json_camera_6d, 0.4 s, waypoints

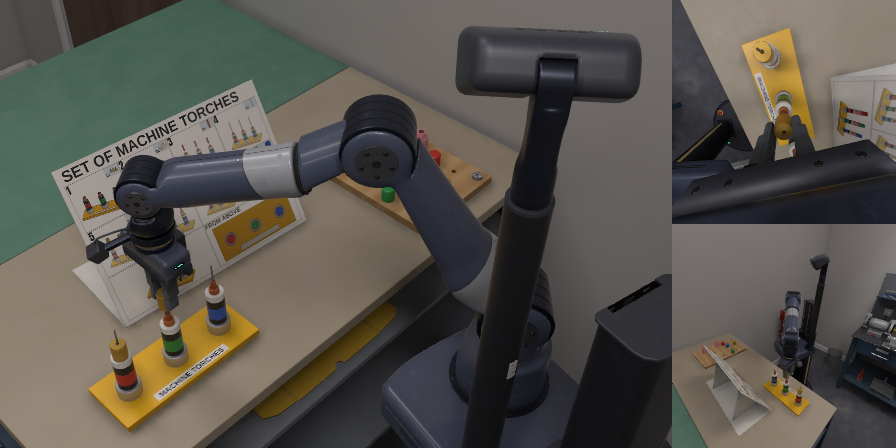R -269 113 1326, -1 74 68, -73 -47 50, 24. Base. Camera 1147, 0 -74 -67
{"arm": {"position": [-0.269, 0.113, 1.326], "rotation": [-0.686, 0.487, -0.540, -0.728, -0.467, 0.502], "gripper": 0.024}, "base": [0.000, 0.000, 0.000]}

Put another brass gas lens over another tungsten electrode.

{"arm": {"position": [-0.269, 0.120, 1.333], "rotation": [-0.686, 0.488, -0.540, -0.728, -0.467, 0.502], "gripper": 0.000}, "base": [0.000, 0.000, 0.000]}
